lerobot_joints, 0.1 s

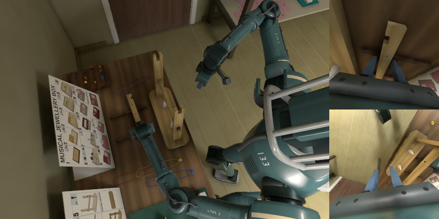R joints 132 75 -118 136 98 -89 80, 326 -283 245, 13 -4 -99, 35 94 0, 30. L joints 64 -1 -75 54 62 -61 -6, 573 -95 30, 23 -35 -91, 85 53 1, 42. Torso joints 366. Base. Camera 360 279 1097, 10 -43 -90, -98 -21 -2
{"right_j1.pos": 131.7, "right_j2.pos": 74.5, "right_j3.pos": -118.2, "right_j4.pos": 136.5, "right_j5.pos": 98.4, "right_j6.pos": -89.3, "right_j7.pos": 79.7, "right_grip.pos": 28, "left_j1.pos": 63.7, "left_j2.pos": -0.9, "left_j3.pos": -75.0, "left_j4.pos": 54.0, "left_j5.pos": 62.2, "left_j6.pos": -61.4, "left_j7.pos": -6.2, "left_grip.pos": 38, "t1.pos": 366.0, "forward.pos": 0.0, "left.pos": 0.0, "turn_left.pos": 0.0}

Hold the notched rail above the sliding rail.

{"right_j1.pos": 131.7, "right_j2.pos": 74.5, "right_j3.pos": -118.2, "right_j4.pos": 136.5, "right_j5.pos": 98.5, "right_j6.pos": -89.3, "right_j7.pos": 79.7, "right_grip.pos": 28, "left_j1.pos": 63.7, "left_j2.pos": -0.9, "left_j3.pos": -74.9, "left_j4.pos": 54.1, "left_j5.pos": 62.2, "left_j6.pos": -61.4, "left_j7.pos": -6.2, "left_grip.pos": 2, "t1.pos": 365.9, "forward.pos": -0.2, "left.pos": 0.0, "turn_left.pos": 0.0}
